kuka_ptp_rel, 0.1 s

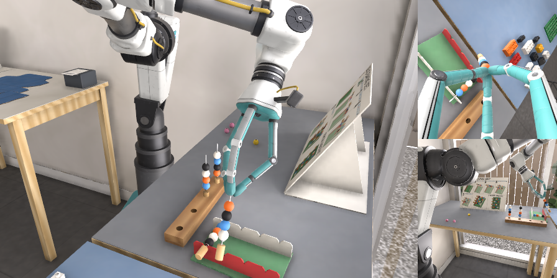R joints 2 119 -6 101 -99 94 1, 383 -654 956, -22 -61 -76, -94 -7 32, 0, tips 0 -4 199, 6 4 199, -6 4 200. Torso joints 238. Base. Camera 421 -1143 1283, -15 89 -43, 99 16 0

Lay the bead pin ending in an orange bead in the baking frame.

GRIP(0.2)
